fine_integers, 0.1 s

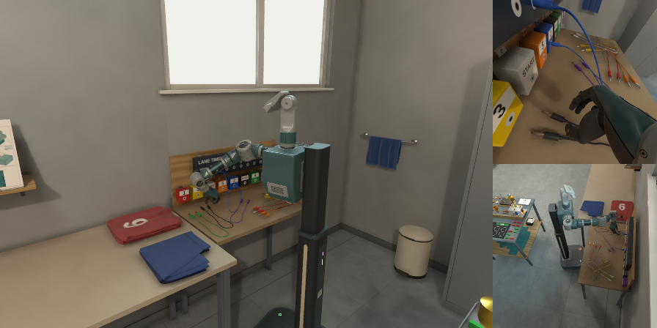R 606 -43 856, 37 -13 -92, -49 -87 -7, 28, tips 15 25 124, 24 68 125, 6 68 125, -10 41 66, -22 39 60. Base. Camera -601 1145 1556, 59 -76 -26, -79 -61 0
60553,-4255,85615,29415,-7897,6138,2816,1513,2504,12411,2401,6823,12522,639,6818,12491,-1008,4074,6565,-2154,3883,5985,0,0,0

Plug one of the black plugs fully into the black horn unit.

61179,-4662,85064,29416,-7901,6138,2840,1485,2468,12402,2403,6817,12524,643,6848,12497,-1010,4077,6581,-2130,3885,5987,-10,2,0
